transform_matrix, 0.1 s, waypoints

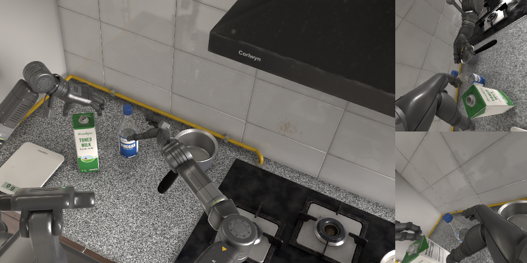R 608 163 220, -3 93 -36, 100 3 -2, 96, tips 15 -10 124, 21 103 125, 4 104 125, -13 105 122, -28 104 102. L 542 330 258, 25 19 -95, -62 79 0, 90, tips 15 6 124, 24 -99 125, 6 -99 125, -10 -40 66, -22 -39 60. Camera -335 -406 1330, 66 26 -71, 44 -89 8
right matrix: 0.011 0.999 -0.033 0.608 0.360 0.027 0.933 0.163 0.933 -0.023 -0.359 0.220; gripper: 0.096; thumb: 0.015 -0.010 0.124; index: 0.021 0.103 0.125; middle: 0.004 0.104 0.125; ring: -0.013 0.105 0.122; little: -0.028 0.104 0.102
left matrix: -0.749 -0.615 0.246 0.542 -0.585 0.788 0.192 0.330 -0.312 0.000 -0.950 0.258; gripper: 0.090; thumb: 0.015 0.006 0.124; index: 0.024 -0.099 0.125; middle: 0.006 -0.099 0.125; ring: -0.010 -0.040 0.066; little: -0.022 -0.039 0.060

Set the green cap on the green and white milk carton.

right matrix: -0.037 0.974 -0.222 0.554 0.230 0.225 0.947 0.181 0.973 -0.016 -0.232 0.240; index: 0.021 0.104 0.125; ring: -0.013 0.104 0.122; little: -0.028 0.104 0.103
left matrix: -0.749 -0.615 0.246 0.542 -0.585 0.788 0.189 0.330 -0.310 -0.003 -0.951 0.259; gripper: 0.089; index: 0.024 -0.098 0.125; ring: -0.010 -0.041 0.066; little: -0.021 -0.039 0.060
